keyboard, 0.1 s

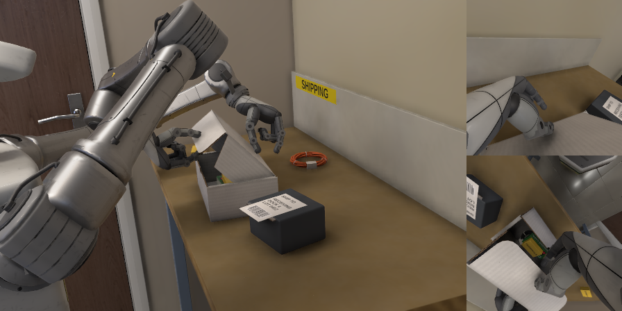R -119 358 1150, 86 4 50, -4 100 -1, 16, tips 14 25 134, 17 68 135, 7 47 75, -11 45 68. L 51 390 1187, -2 78 -63, -99 -12 -12, 17, tips 15 -27 134, 16 -73 136, 7 -47 80, -11 -44 71. Base. Camera 506, -3 32 95, 100 9 0

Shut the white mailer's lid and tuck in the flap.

R> d1 f1 j3 x4 thumb 1 2 0 middle 0 0 1 L> a1 z7
